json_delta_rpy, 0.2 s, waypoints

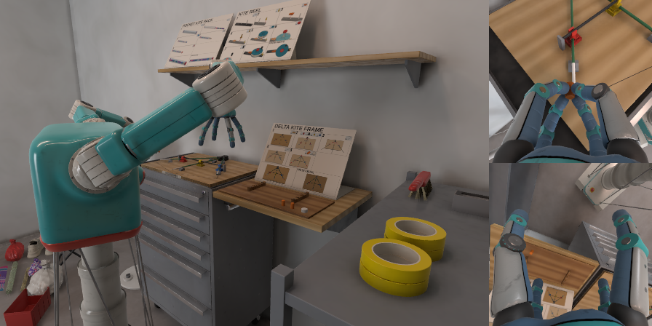R 394 -141 270, 0 0 -100, 0 100 0, 126, tips 0 -73 123, 72 0 123, 0 72 123, -72 0 123. L 356 715 91, 68 -24 -69, 22 -83 51, 10, tips 0 11 123, 12 0 123, 0 -13 123, -12 0 122. Base. Camera 7 -1037 431, 45 86 -24, 89 -46 0

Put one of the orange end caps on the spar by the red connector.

{"right": {"position": {"x": 0.7, "y": 0.0, "z": -0.3}}, "left": {"position": {"x": -1.6, "y": -0.4, "z": -4.7}, "rotation": {"roll": 0.1, "pitch": 0.0, "yaw": 0.0}, "grip": 0.00, "thumb": {"thumb_x": 0.0, "thumb_y": -4.0, "thumb_z": -2.4}, "index": {"index_x": -4.0, "index_y": -1.0, "index_z": -1.6}, "middle": {"middle_x": -1.0, "middle_y": 7.9, "middle_z": -3.9}, "ring": {"ring_x": 4.9, "ring_y": -1.0, "ring_z": -2.0}}, "base": {"forward": 3.5, "left": 0.0, "turn_left": 0.0}}
